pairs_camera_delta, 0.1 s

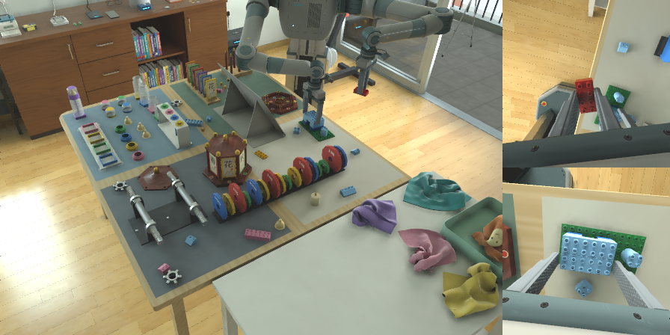R 304 -258 2155, 0 77 64, 46 57 -68, 105. L 519 -365 2003, 0 77 64, -59 52 -62, 31. Base. Camera 2024, 0 -77 -64

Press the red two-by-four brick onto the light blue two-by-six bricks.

R: position x=-6 y=-22 z=-17 rotation rx=+0.1 ry=+1.7 rz=+1.5 | L: position x=-5 y=+0 z=+2 rotation rx=+0.1 ry=-1.4 rz=-1.1 grip=-30 | base forward=+0 left=+0 turn_left=+0.0
